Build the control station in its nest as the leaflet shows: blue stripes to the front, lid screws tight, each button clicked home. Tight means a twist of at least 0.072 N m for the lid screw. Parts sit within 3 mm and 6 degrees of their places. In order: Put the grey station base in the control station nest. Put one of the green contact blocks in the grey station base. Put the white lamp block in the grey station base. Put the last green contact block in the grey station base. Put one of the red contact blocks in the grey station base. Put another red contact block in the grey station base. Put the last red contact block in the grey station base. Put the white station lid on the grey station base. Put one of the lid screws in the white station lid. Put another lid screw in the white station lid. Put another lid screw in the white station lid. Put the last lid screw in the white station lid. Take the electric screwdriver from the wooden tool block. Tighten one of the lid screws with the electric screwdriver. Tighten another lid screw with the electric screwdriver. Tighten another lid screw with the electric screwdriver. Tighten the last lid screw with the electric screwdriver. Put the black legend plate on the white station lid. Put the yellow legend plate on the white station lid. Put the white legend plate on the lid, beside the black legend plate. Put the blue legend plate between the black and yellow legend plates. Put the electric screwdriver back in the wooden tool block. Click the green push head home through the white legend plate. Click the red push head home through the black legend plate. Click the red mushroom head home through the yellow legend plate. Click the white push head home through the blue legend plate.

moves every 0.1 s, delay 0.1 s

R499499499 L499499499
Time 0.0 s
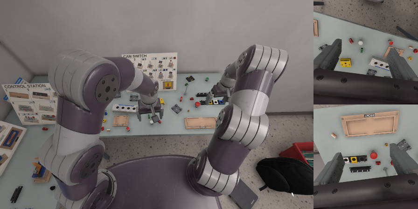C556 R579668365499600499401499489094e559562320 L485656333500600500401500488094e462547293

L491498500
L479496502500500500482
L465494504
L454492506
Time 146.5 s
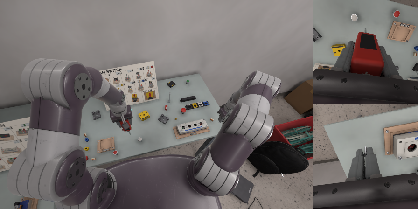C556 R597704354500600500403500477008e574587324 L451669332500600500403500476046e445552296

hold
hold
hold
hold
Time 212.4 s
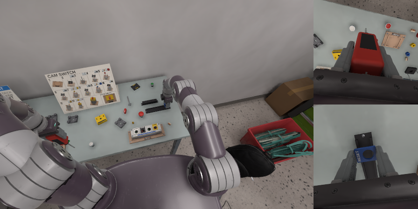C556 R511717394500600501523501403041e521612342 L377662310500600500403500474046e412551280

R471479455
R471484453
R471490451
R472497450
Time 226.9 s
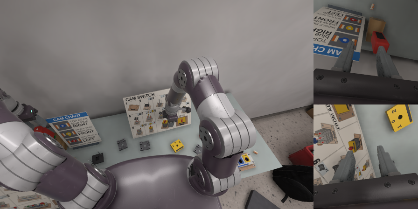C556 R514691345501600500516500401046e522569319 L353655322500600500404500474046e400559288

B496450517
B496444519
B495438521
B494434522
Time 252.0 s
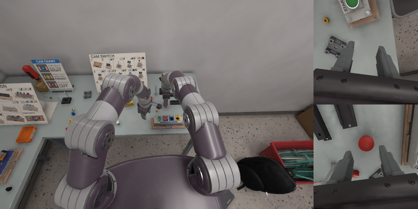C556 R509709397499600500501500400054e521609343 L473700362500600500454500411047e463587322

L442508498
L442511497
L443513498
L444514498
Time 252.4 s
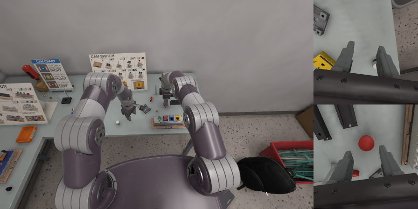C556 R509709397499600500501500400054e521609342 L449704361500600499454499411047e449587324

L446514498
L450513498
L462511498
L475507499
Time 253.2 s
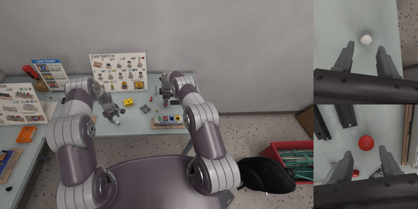C556 R509709397499600500501500400054e521609342 L423712361500600499454499411047e429594326

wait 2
L501499499
hold
L501499499
hold
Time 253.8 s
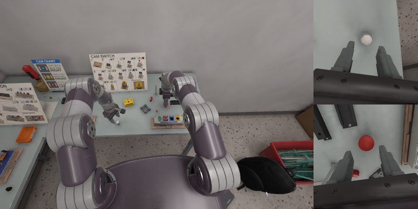C556 R509709397499600500501500400054e521609342 L423712361500600499454499411047e430594326

hold
R503507498
R505516497500500499500
R505519497
R502518498
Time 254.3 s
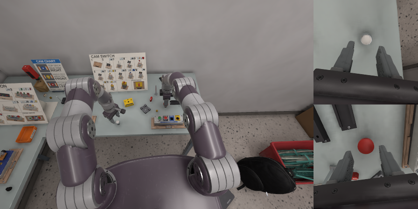C556 R510712397500600500501500400054e521612343 L423712361500600499454499411047e430594326

R501516499
R500513499
R500506499
hold
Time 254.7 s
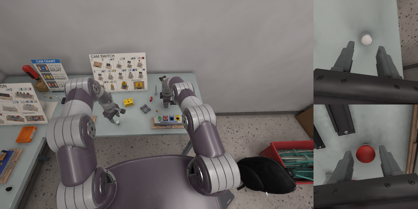C556 R511720397500600500501500400054e521619343 L423712361500600499454499411047e430594326

hold
R501499499500500500460
R501499499500500500460
R501499499500500500460
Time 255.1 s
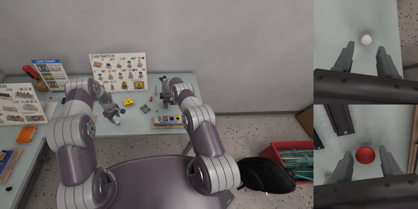C556 R511720397500600500501500400052e521619343 L423712361500600499454499411047e430594326

R500499498500500500490
R500499498500500500490
R500499498500500500490
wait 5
R501499499
hold
R502499499
hold
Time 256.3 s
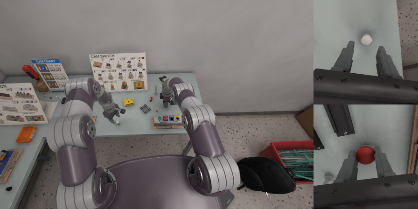C556 R511720397500600500501500400036e521619343 L423712361500600499454499411047e430594326

hold
hold
L503507497
L505515496
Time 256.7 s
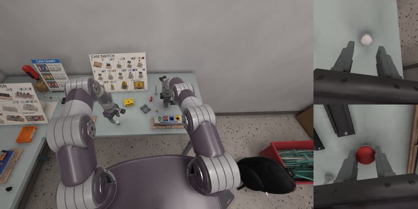C556 R511720397500600500501500400036e521619343 L423712361500600499454499411047e430594326

L505517497
L503516498
L501514499
L500512498
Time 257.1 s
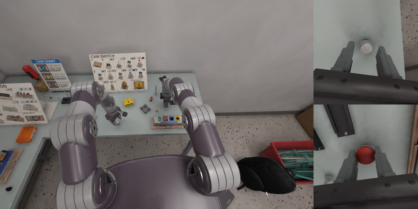C556 R511720397500600500501500400036e521619343 L425720360500600499454499411047e430600327

L500506499
L500501499
hold
L500499498501500500460
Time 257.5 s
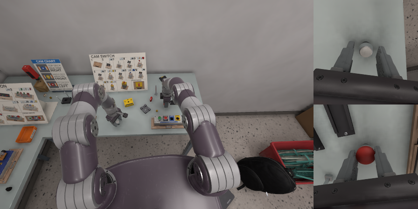C556 R511720397500600500501500400036e521619343 L425722360500600499454499411047e430603328

L500499499501500500460
L501499499500500500465
hold
hold
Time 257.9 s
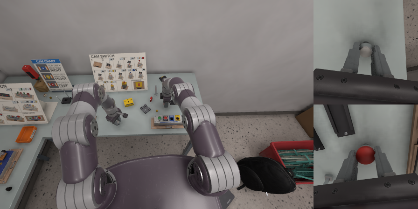C556 R511720397500600500501500400036e521619343 L425722360500600500454500411027e430603328

L500499499
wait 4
R500495499 L500495499
R500491498 L500490499
R500483498 L500483499
R502478496 L501480499
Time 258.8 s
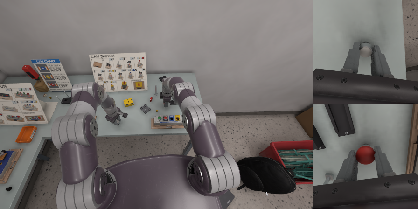C556 R511719397500600500501500400036e521618343 L425720360500600500454500411027e430601327

R508476487 L501486499
R514478474
R519478465
R522479461 L500499499
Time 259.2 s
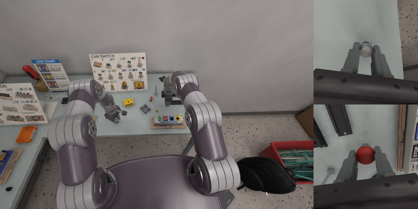C556 R514710392500600501501501400036e523604341 L425715360500600500454499411027e431597326

R524484458499499500500
R524490457
R523495459
R521498463
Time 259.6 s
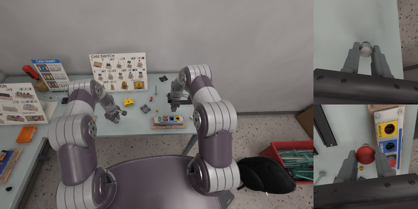C556 R524703375500600501502501400036e528588335 L425715360500600499454499411027e430597326

R516499472 L500499499
R510499481
R505499491
R502500496
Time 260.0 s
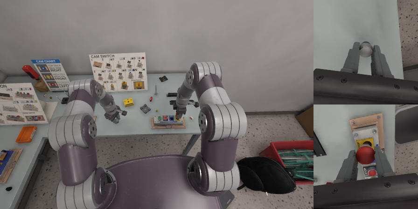C556 R530702363500600500502500400036e532582331 L425715360500600500454499411027e430597327

hold
hold
hold
R499501499
R498503500
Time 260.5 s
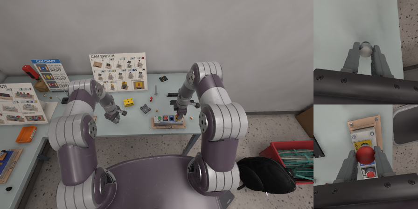C556 R531703362500600500502500400036e532582331 L425715360500600500454499411027e430597326

R498504500
R499504500
R499505499
R500505499
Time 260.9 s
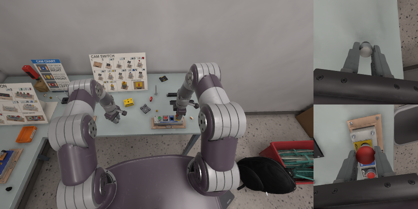C556 R530705363500600500502500400036e532584332 L425715360500600500454499411027e430597326

R500504499
R500504499
R500504499
R500505499
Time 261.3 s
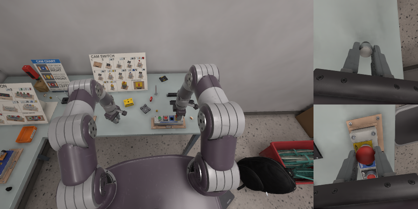C556 R530707363500600500502500400036e532586332 L425715360500600500454500411027e430597326

R500507499
R500507499
R500506499
R500508499
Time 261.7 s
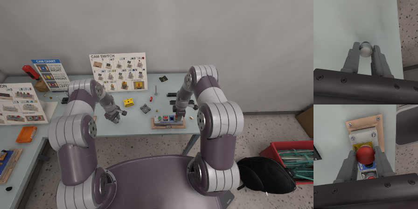C556 R530708363500600500502500400036e532587333 L425715361500600500454500411027e430597327

R500510499
R500510499
hold
hold
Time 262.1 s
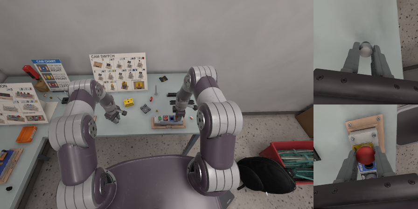C556 R530710364501600500502500400036e532589334 L425715361500600500454500411027e431597327

hold
R500503499
R500499499
R500498499
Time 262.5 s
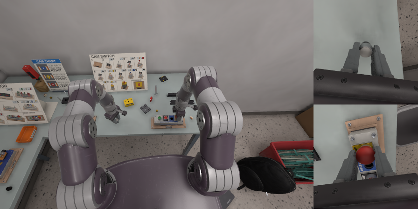C556 R530710363501600500502500400036e532589334 L425715361500600500454500411027e430597327

R500498499500500501511
hold
hold
hold
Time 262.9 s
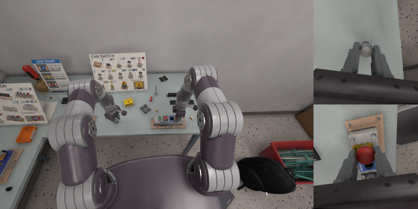C556 R530710363500600500502500400036e532588333 L425715360500600500454499411027e430597326

hold
hold
hold
hold
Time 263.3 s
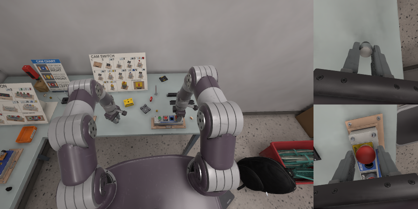C556 R530709363500600500502500400047e532588333 L425715360500600500454499411027e430597326

L502498499
R500495499 L511494499
R501489499 L522489498
R501482499 L535483497
R503477499500500500533 L544479497
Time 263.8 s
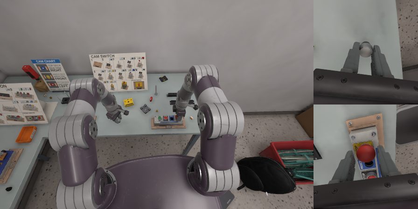C556 R530707363500600500502500400047e532586332 L429713360499600500454500411027e434594326

R515480500 L549478498
R529486502 L550479498500499499500
R539490504 L550481498
R544493504500500499500 L551483500
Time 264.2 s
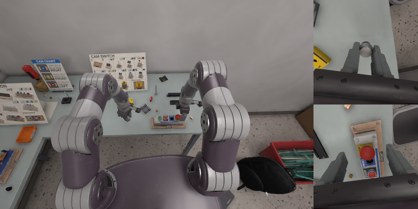C556 R536699364500600500502500400080e536580330 L449704359499600500455500411027e447587324

R546498505 L552487501
R545503505 L551490501
R540506504 L551494501
R535507503 L553496503
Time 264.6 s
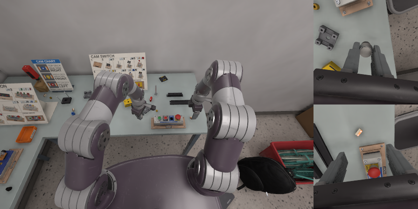C556 R555699366499600500502500400080e548581330 L470699360499600500455499411027e460584321

R526505502 L553499503
R516503501 L552499503
R507502500 L551499503
L551500503
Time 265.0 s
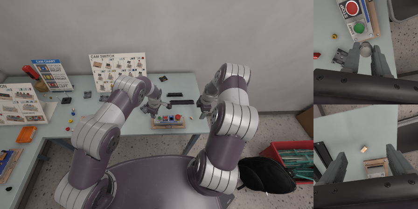C556 R566701367499600500502500400080e555585331 L492698361499600500455499411027e472588319

L549500502
L544500502
L533500502
L522500501
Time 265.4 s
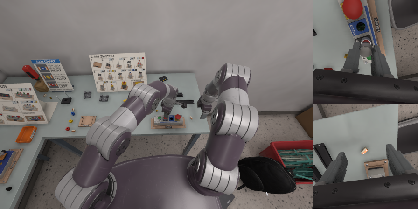C556 R567702367500600500502500400080e555585331 L513698362499600499455499411027e483596318

L510499500
L502499499500500499500
hold
hold
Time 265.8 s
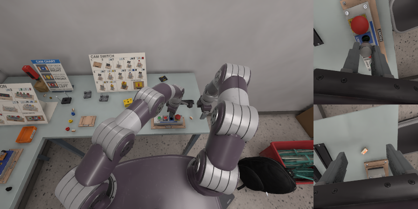C556 R566702367500600500502500400080e555585331 L519699363500600500455500411027e486599318

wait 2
R499498499
R498498499
L498498499
hold
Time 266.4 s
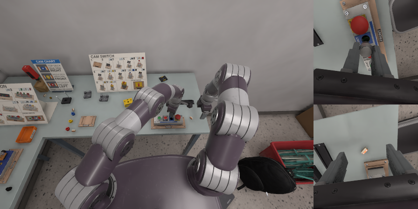C556 R566701368500600500502500400080e555585331 L519699363500600499455499411027e486600318

hold
hold
L499501498
L499503498
L499504499
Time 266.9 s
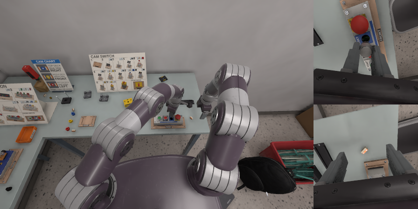C556 R566701368500600500502500400080e555585331 L519699363500600499455499411027e486600318

L499504499
L499504499
L499504499
L499504499
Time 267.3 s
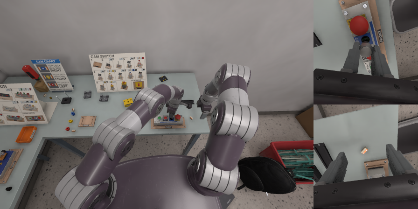C556 R566701367500600500502500400080e555585331 L519701363500600499455499411027e486601318

L499505498
L499504498
L499504499
L499504499
